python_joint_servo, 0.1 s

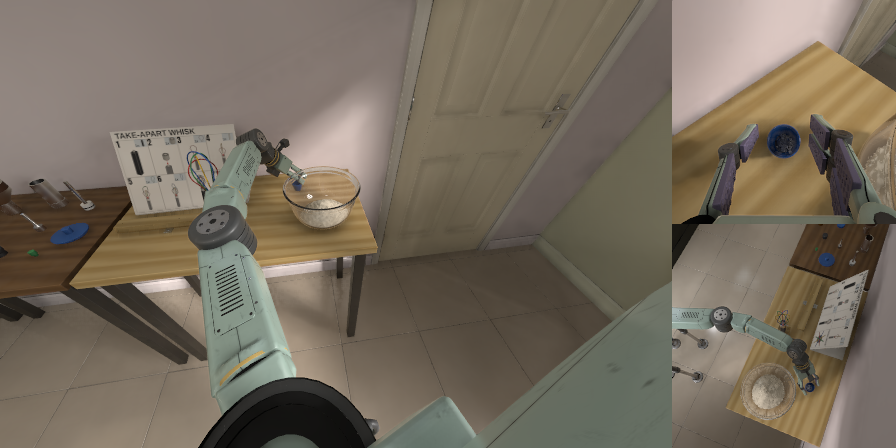R joints -9 90 81 35 74 62 39, 1005 -243 69, 32 -55 -77, -86 -50 0, 64. Torso joints 608. Base. Camera 230 -37 542, 65 -33 -69, -45 -89 0
arm.servo_j([-0.150, 1.569, 1.416, 0.610, 1.287, 1.087, 0.676])
arm.gripper.move(0.064)
torso.move(0.608)
base.move(0.000, 0.000, 0.000)

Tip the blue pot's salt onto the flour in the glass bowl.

arm.servo_j([-0.153, 1.537, 1.424, 0.619, 1.295, 1.057, 0.683])
